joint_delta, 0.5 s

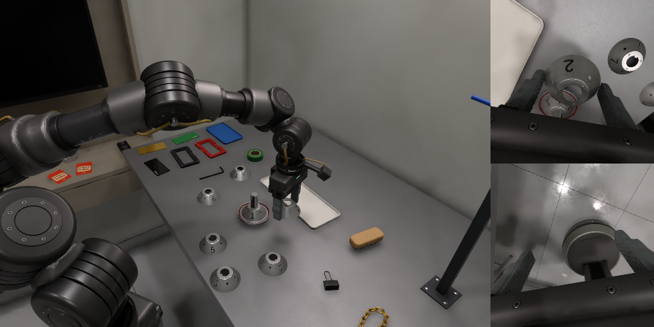R joints 130 -16 -127 76 -49 48 -172, 523 68 184, 0 0 -100, 0 -100 0, 110. L joints 115 20 134 59 53 46 -9, 589 577 103, 0 0 -100, -25 -97 0, 74. Torso joints 608. Camera 745 -49 674, -33 76 -56, 92 40 0

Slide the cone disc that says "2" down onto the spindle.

L549487459645449447609497
